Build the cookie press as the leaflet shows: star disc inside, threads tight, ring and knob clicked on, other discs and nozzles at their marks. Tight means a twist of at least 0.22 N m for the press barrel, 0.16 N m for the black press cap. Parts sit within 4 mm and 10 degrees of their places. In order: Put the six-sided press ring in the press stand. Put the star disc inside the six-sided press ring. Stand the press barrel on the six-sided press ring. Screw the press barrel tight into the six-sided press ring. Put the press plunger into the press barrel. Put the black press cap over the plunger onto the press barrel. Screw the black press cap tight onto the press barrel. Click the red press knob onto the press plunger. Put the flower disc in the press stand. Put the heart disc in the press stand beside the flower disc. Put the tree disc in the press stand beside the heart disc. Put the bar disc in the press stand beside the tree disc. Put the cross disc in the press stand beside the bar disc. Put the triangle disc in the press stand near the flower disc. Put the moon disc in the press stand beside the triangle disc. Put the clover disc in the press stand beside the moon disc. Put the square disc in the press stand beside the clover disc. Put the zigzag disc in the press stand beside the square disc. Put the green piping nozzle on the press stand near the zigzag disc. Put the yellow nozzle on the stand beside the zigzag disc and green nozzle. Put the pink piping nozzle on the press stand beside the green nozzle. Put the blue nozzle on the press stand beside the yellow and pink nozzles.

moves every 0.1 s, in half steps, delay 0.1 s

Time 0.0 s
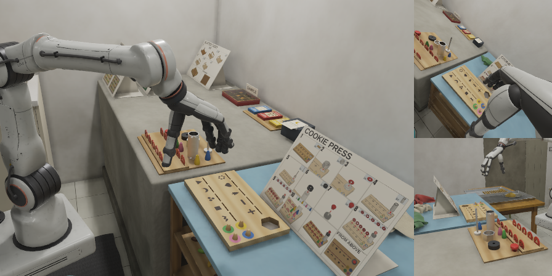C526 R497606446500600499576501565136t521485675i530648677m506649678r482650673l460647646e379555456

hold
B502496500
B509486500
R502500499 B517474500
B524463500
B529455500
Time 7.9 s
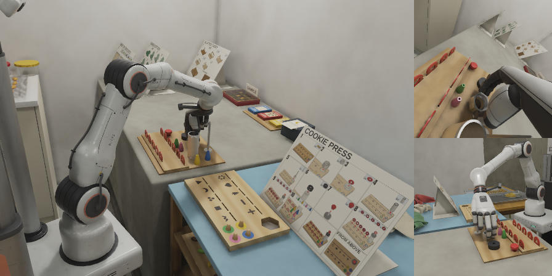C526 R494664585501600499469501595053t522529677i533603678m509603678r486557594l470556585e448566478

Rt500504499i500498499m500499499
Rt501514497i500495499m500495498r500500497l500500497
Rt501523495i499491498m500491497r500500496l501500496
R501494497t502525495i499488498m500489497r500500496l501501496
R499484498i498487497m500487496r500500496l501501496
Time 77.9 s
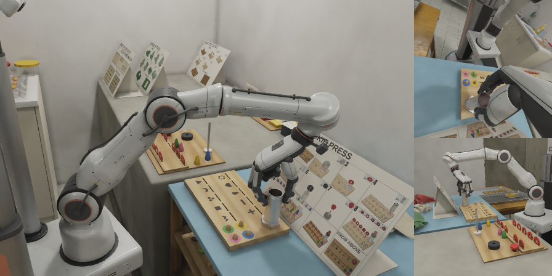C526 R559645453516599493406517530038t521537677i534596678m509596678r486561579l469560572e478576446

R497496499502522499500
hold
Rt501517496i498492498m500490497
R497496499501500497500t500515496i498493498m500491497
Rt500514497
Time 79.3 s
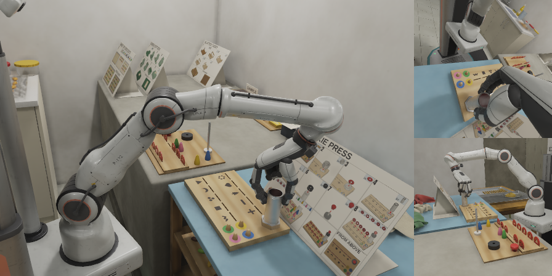C526 R559645453515599492411517542039t521536677i533597678m509597678r486561579l469560572e478576445

R497494499500486500500i500501500m500501500
R497496499500478500500t500498500i500502500m500501500
R497498499500462500500t500498500i500502500m500502500
R497500499500444500500t500497500i500503500m500503500
R498500496500424500500t500492500i500508500m500509499r500498505l501497503
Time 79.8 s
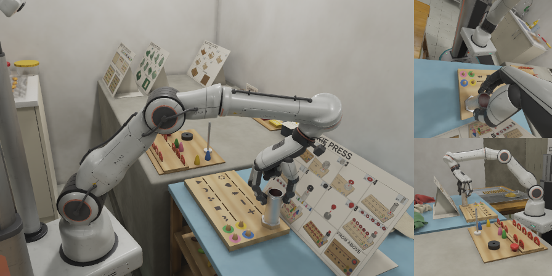C526 R559644453517599498402517513045t521533677i534599678m509600679r486561579l469560572e478576448

R498498496500410500500i500506500m500507499l500498504
R498498496498402501500t500496500i500504500r500497509l501497508
R499500498497396499500r500499506l500499505
R499500498497392499500r500500505
R499498498497394499500r500500503l501500502
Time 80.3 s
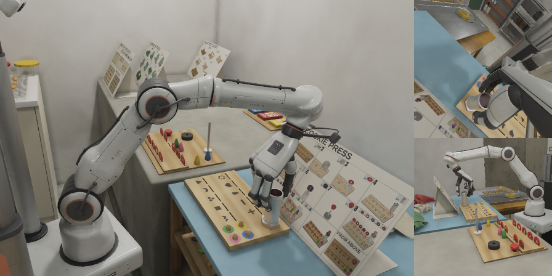C526 R559645453512598513431518430058t521527677i534606678m509607678r486558589l469556580e469570452

R499496498497392499500r500500503l501500502
R500496500497394499500m500499500r500500503l501500502
R502498499499396498500r500499502l500500502
R501498502499394498500r500499502l500500502
R501496502501394497500
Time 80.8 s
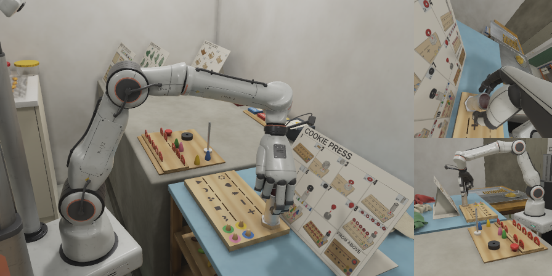C526 R559645453493598517525518405058t521527677i534606678m509606678r486557593l469556583e450560450

R499496503501394497500l501499501
R500498500500404496500
R499498503502414495500
R499498503503422497500
R499498503503428497500
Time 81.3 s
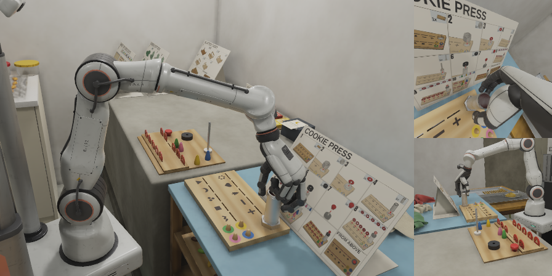C526 R559644453481598506589519460058t521527677i534606678m509606678r486557594l470555584e438557446

R501498502503434497500
R498498501503436497500
R498500501503438497500
R498500501504438498500
R498500501502438499500
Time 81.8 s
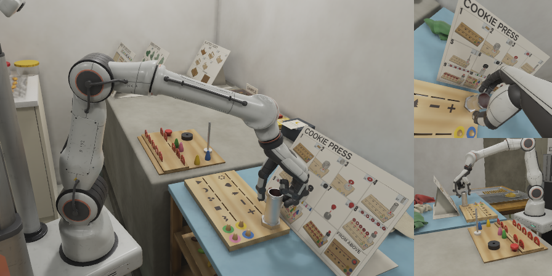C526 R559644453482598495596519520058t521527677i534606678m509606678r486557594l470555584e438556444

R498500501502436499500
R497500503504434500500
R496500502503434501500
R498500501503432501500
R496500502503426501500
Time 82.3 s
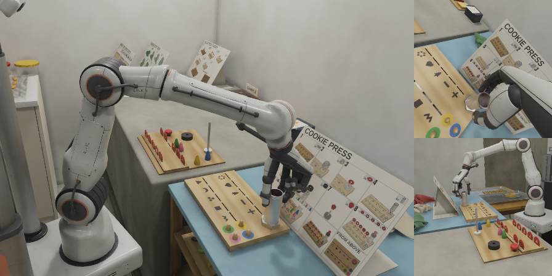C526 R559644453489598485565519573058t521527677i534606678m509606678r486557594l470555584e446559442

R496500502503422503500
R496500502502418504500
R496500502502414504500
R496500500502414504500
R496500500500414504500
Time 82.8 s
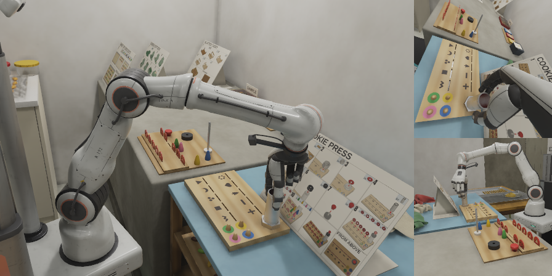C526 R559644453503598482493518598058t521527677i534606678m509606678r486557594l470555584e462565440

R496502500500416504500
R498502501500432504500
R498500501500452504500
R498500501498474505500
hold
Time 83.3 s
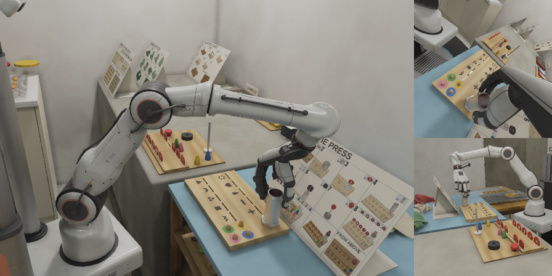C526 R559644453511598486441518579058t521527677i534606678m509606678r486557594l470555584e472571442

hold
hold
R496498500500500500500
Rt500502500i500498500m500498500
R497498499500504500500t500505500i500495500m500495500
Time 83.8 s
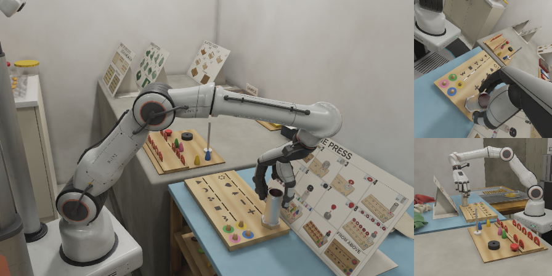C526 R559645453510598485441518579057t521527677i534606678m509605678r486557594l470555584e473572442

R500498500500506500500t500505500i500494500
R498498501500508500500t500505500i500494500m500495500
R498498501500508500500t500505500i500494500m500495500
R497498499499512498500i500494500m500495500
R497498499499518498500t500505500i500499500m500495500
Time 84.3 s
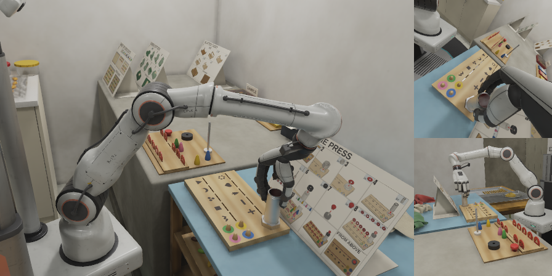C526 R559645453508598484448518583042t521534677i534597678m509598678r486557594l470555584e472571442

R500498500502536499500t500502499i500498499m500499499
R502498499502558499500t501510497i499494498m500496498r500500497l500501498
R500498500499574498500t502518496i499490498m500492497r500500496l501500496
R500498500498584496500t503520495i498488497m500490497r500500496l501501496
R499498498500588496500r500500496l501501496
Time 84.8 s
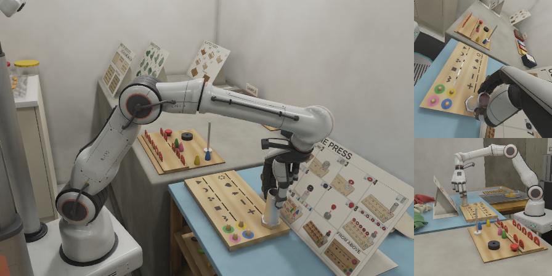C526 R559645453498598481501519598038t520537676i534596678m509596677r486557590l470556581e463565440

R499498498502586495500t503520495r500500496l501501496
R499498498500584496500r499500496l500501497
R499498498498580496500r499501496l500501497
R499498498498576496500m500490497r500501496l500501497
R499498498498572496500
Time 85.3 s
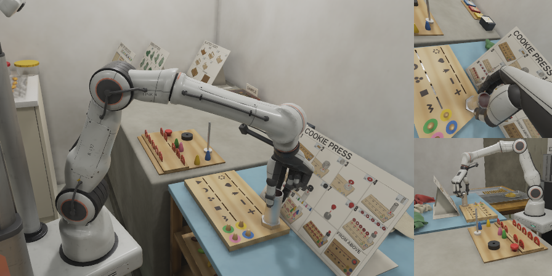C526 R559645453485598488571519568038t520537676i534596678m509596677r486558584l470558575e447559442

R498496496498568496500r500501497l500501497
R498496496497566497500
R499498498497564497500t503520495r499502498
R499496498497564499500
R497496497497564499500
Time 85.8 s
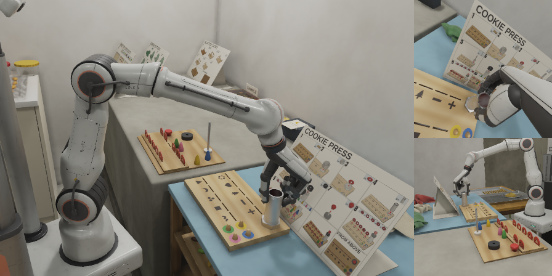C526 R559645453482598498597518513038t521537676i534596678m509596677r486559581l469559573e437556444

R497496499497562499500r500502498
R497496499498566501500
R497496497498568501500
R497496499496570502500
R497496499496578502500
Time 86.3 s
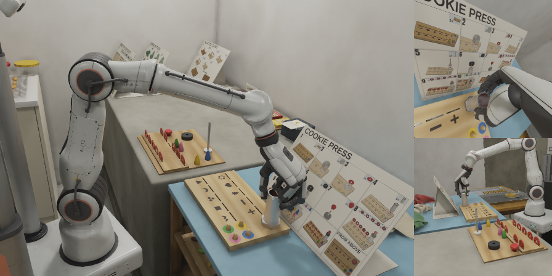C526 R559645453485598509586518452038t521537676i534596678m509596678r486561579l469559572e437556445

R497496497497588503500
R497496497499594503500
R497496497499602503500
R496496500497604503500
R496496500498606505500
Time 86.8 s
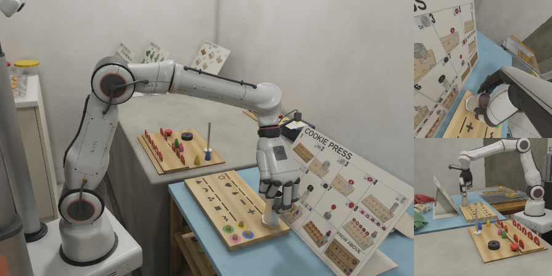C526 R559645453498598517514517403038t521537676i534596678m509596677r486561579l469559572e450560450

R496496500500606504500
R496496500502606504500
R496496502501606502500
R496496502501606502500
R496496502501606502500
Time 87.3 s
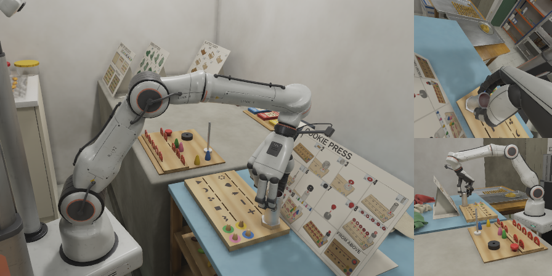C526 R559645453514599510425517436038t521537676i534596678m509596678r486561579l469559572e470570453

R496496502503606501500
R498496501503602501500
R498496501503594501500
R498496501504586498500
R498496501504568498500t505520495
